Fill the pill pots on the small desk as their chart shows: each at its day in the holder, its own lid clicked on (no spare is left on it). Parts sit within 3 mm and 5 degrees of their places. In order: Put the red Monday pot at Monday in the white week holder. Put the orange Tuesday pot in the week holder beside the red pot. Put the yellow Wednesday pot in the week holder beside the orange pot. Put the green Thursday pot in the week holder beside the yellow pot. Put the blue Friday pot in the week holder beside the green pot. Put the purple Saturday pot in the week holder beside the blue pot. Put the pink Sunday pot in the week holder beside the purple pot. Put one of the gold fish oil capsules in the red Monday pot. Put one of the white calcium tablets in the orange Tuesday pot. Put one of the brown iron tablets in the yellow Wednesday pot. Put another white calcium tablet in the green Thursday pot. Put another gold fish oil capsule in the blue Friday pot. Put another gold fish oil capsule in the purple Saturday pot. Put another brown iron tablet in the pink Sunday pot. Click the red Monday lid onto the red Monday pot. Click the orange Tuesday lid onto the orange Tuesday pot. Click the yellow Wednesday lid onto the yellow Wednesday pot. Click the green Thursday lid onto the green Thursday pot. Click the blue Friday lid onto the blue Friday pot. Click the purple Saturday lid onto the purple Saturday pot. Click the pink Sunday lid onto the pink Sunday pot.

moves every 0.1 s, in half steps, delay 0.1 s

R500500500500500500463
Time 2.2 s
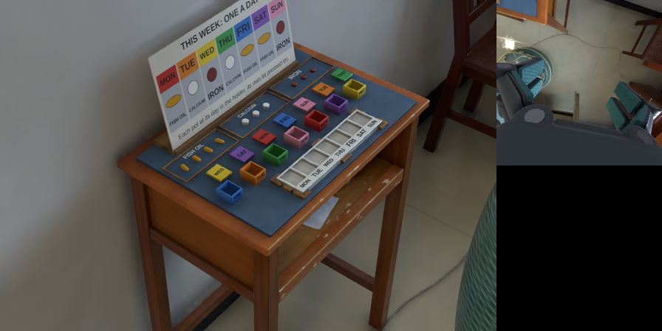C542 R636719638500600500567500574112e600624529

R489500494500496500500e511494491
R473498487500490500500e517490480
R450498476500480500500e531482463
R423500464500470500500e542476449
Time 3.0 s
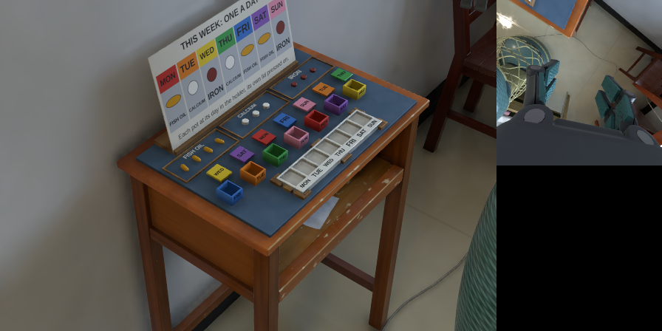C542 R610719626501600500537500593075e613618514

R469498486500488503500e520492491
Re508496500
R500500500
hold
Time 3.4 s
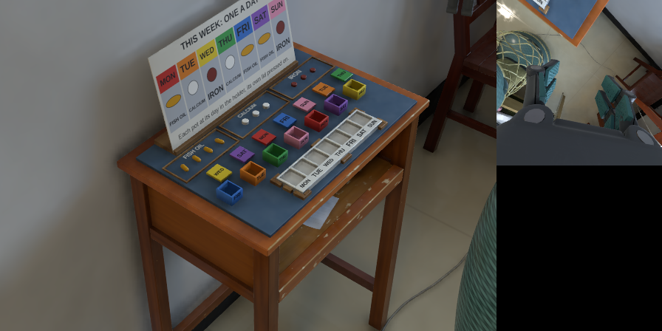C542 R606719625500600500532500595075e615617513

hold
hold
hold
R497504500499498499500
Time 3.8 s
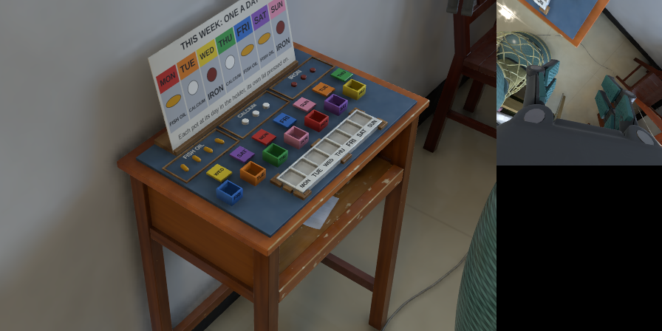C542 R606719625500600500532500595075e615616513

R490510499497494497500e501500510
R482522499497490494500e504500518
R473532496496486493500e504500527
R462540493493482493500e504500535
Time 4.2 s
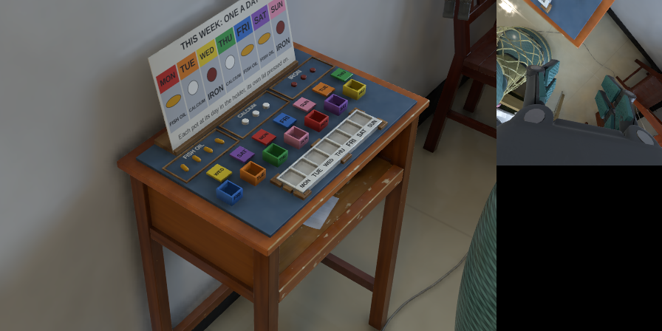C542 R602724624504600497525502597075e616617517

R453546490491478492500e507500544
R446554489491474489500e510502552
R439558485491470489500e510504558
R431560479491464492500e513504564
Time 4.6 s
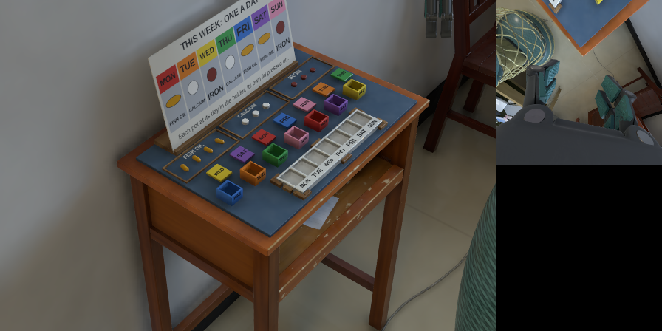C542 R590735622513599492506507600075e617617528

R425558474491462494500e515506568
R419556468493460496500e516508569
R414550465494460497500e519510572
R411544460496460501500e520512573
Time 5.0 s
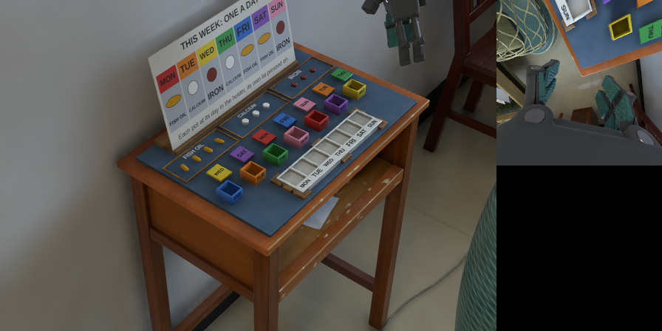C542 R573747615520598492477513597075e619619542

R408536457496458507500e523514571
R409528455497460509500e523518571
R412518452499462510500e523518568
R415510452499464513500e524518563
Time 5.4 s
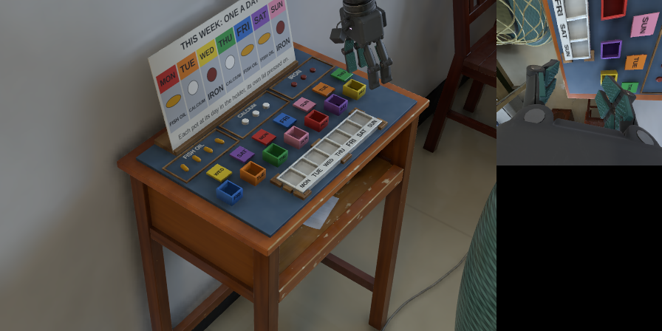C542 R553754605518598496449513585075e623623557

R419500454499468516500e524518561
R425494457499472516500e524518555
R435490461500476517500e521516547
R445488465502480516500e520516539
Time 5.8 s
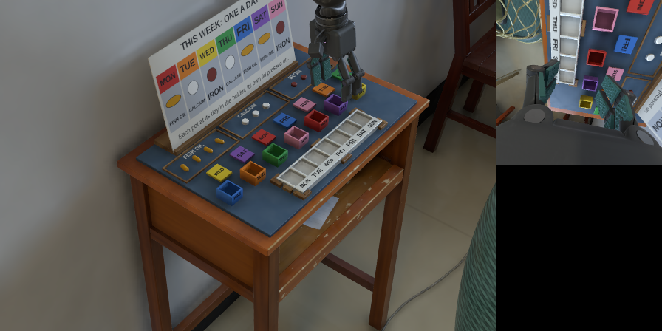C542 R537753596508600499430506571075e627626568

R456486471501482513500e517514534
R466486478499486510500e514512528
R477490486499492507500e510508518
R487494493e506504511
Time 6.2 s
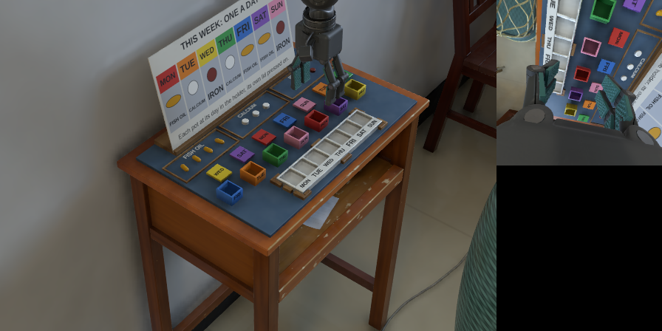C542 R529750591501600500423501564075e629629573

hold
hold
hold
hold
R504508510501498501477
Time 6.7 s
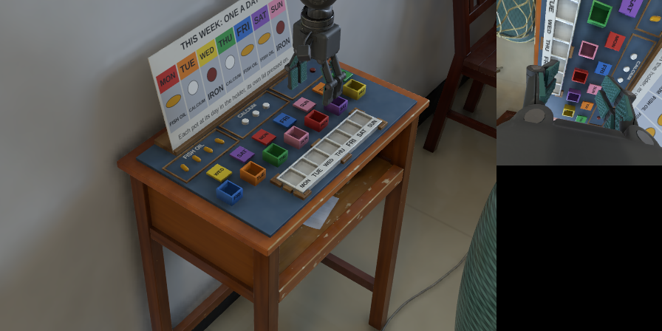C542 R529750591500600500423500564075e629629574

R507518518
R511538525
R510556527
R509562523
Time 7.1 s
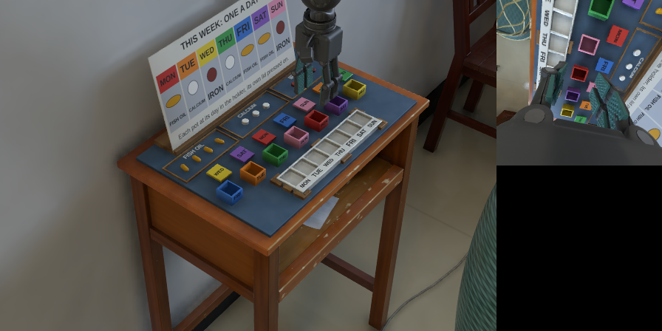C542 R530756595500600500422500563052e628631578

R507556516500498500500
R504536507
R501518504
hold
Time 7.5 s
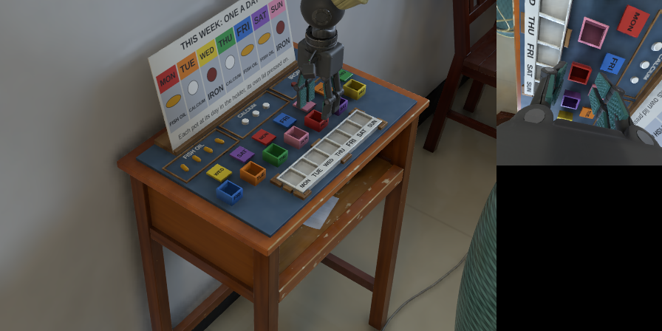C542 R531766598500600500422500562052e625634581

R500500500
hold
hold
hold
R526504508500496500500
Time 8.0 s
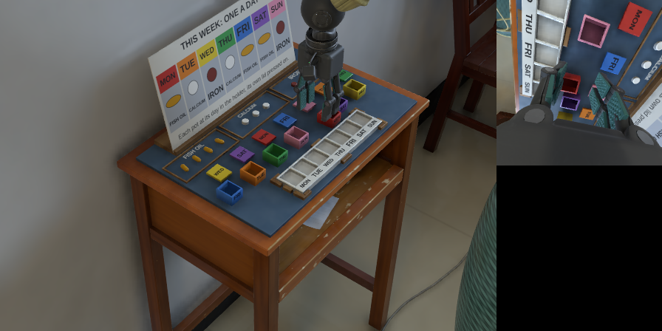C542 R531767598500600500422500562052e625634581

R547508515500492500500
R537518511
R511528503500498500500
R497526500
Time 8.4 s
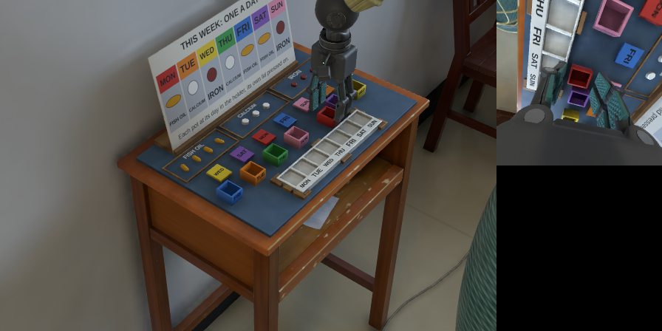C542 R538770601499600500420499559052e629635584

R499514499
hold
hold
R500500500500500500482
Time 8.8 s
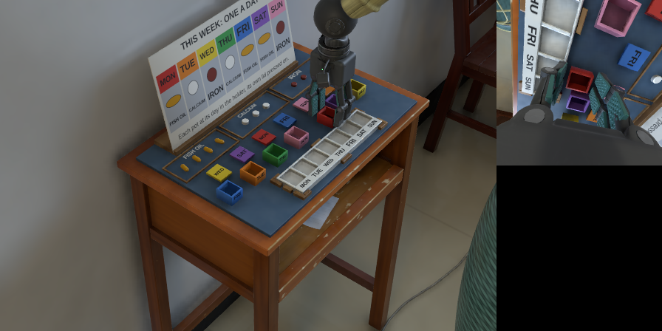C542 R538772601500600500420500559052e628636584

hold
R500500500
hold
hold
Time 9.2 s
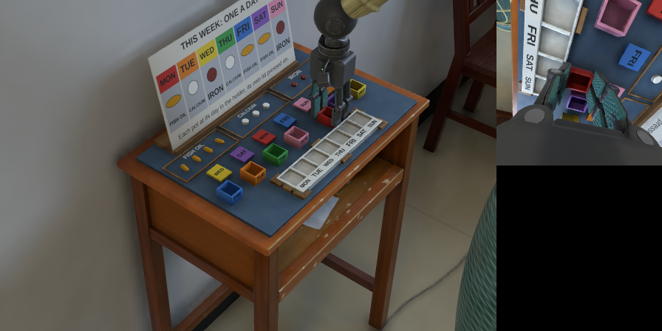C542 R538772601500600500420500559039e628636584

R500500500500500500492
hold
hold
R500480500
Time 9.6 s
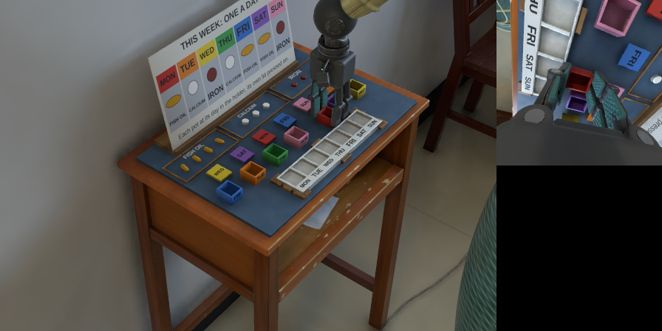C542 R538772601500600500420500559039e628636584

R499462496
R494456483
R486466466
R471476441500502500500
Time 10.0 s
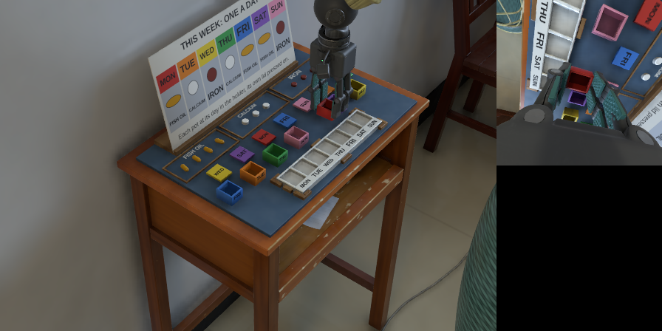C542 R537765597499600500420499559039e630633580

R463482418
R458490408500502500500
R460498407
R458500408499502499500
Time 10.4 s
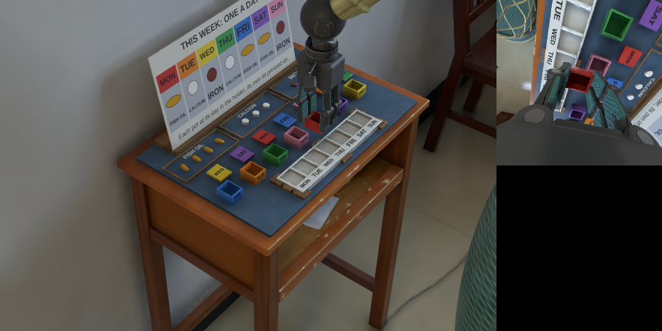C542 R528762578500600501421499561039e622629570

R458500408
R461500414499502501500
R466502424499502501500
R474506441499502501500
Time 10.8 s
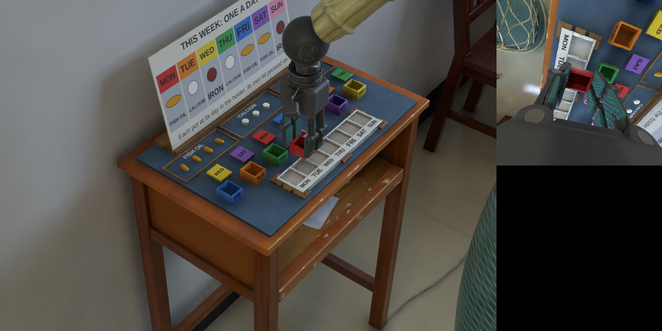C542 R520762560500600501422500562039e612627559

R479510456
R489508475
R493504487
R497502494
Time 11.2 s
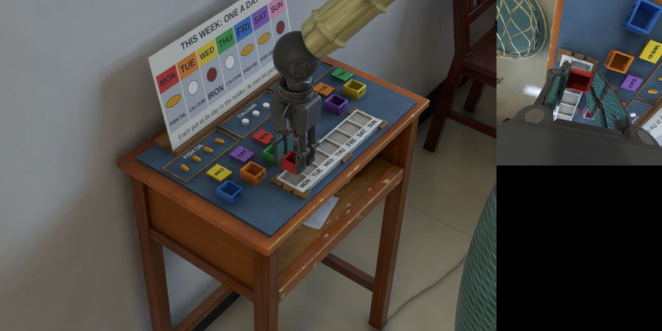C542 R517764553500600500422500562039e608627556

hold
hold
hold
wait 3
R501516499500502500500
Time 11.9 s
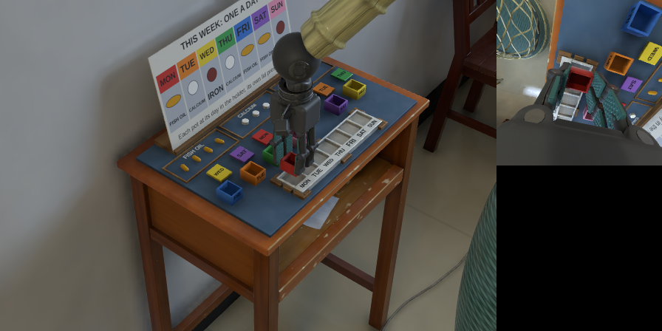C542 R517764553500600500422500562039e608628556

R500530497
R499532499
R500522500
R500514500
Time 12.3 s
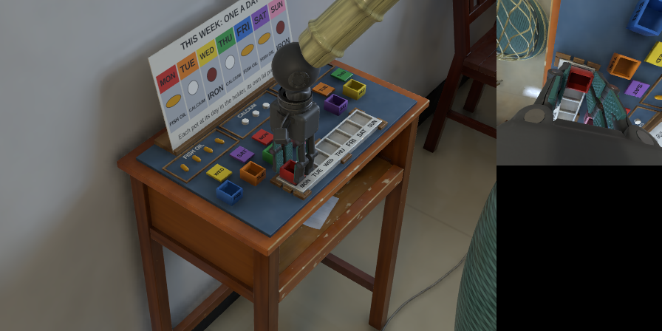C542 R517770553500600500422500563039e604629556

R500510500
hold
hold
R500502500500500500511
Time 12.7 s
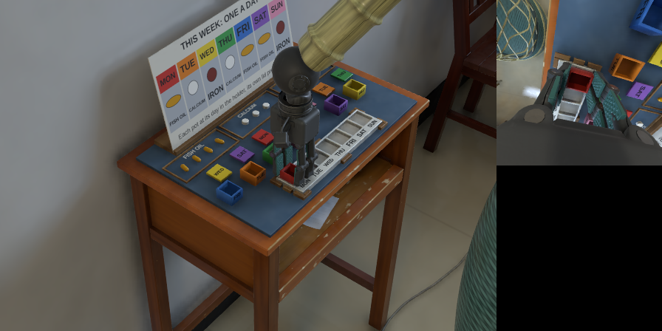C542 R517771553500600500422500563039e603630556

hold
hold
hold
R500496500
R500482500
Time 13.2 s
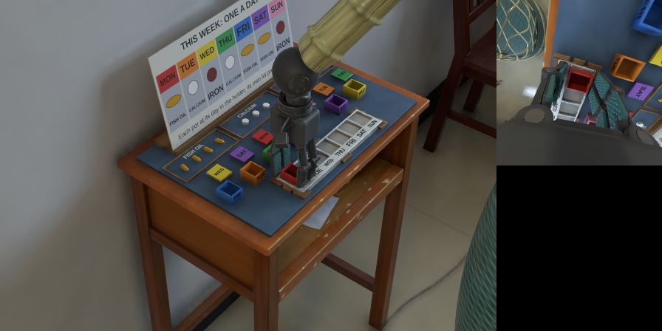C542 R517772553500600500422500563050e603630556

R499468499
R489468500
R475480503
R452490509
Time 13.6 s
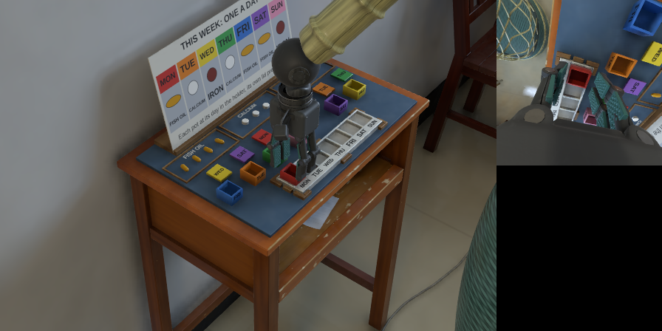C542 R515766553499600500422500563050e605629556

R432494512
R429502512
R441508512
R462510507
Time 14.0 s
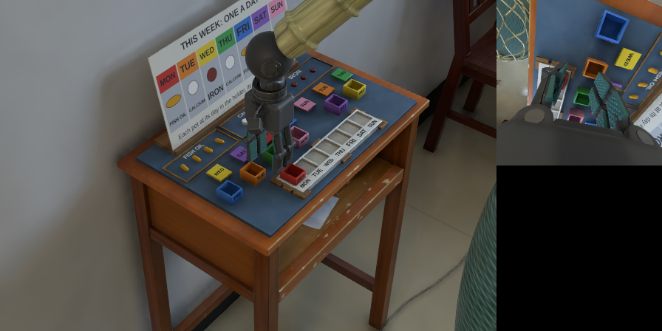C542 R502765556500600500422500563050e596634558

R480506503
R493502501
hold
hold
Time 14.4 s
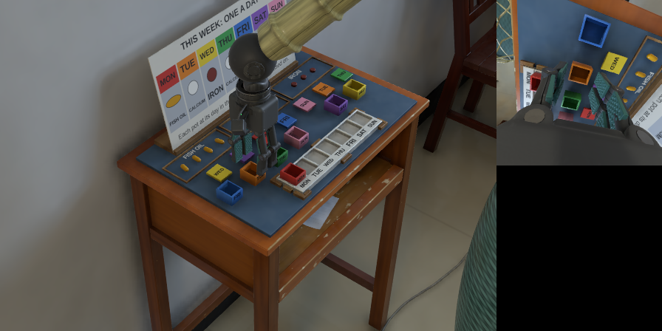C542 R498767556500600500422500563050e593636558

R500500500
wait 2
R499520499
R499538499
R499536499
